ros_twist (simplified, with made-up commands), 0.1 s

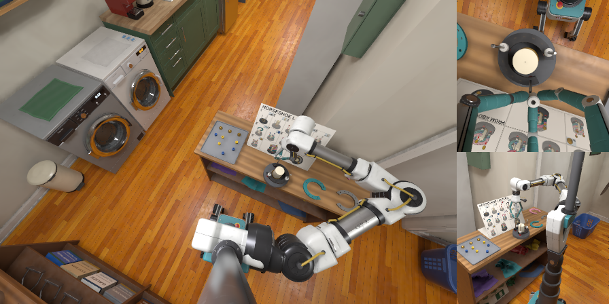R 473 -181 170, 0 1 -100, 39 92 1, 14, tips 0 -14 199, 12 7 199, -11 6 199. Base. Camera 58 5 1013, 40 11 -91, 25 -97 -1

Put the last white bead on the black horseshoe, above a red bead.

twist: {linear: {x: 0.000, y: 0.000, z: 0.000}, angular: {x: 0.00, y: 0.00, z: 0.00}}
gripper: {position: 0.000}
thumb: {thumb_x: 0.000, thumb_y: 0.000, thumb_z: 0.000}
index: {index_x: 0.000, index_y: 0.000, index_z: 0.000}
middle: {middle_x: 0.000, middle_y: 0.000, middle_z: 0.000}
cmd_vel: {linear: {x: 0.000, y: 0.000}, angular: {z: 0.00}}
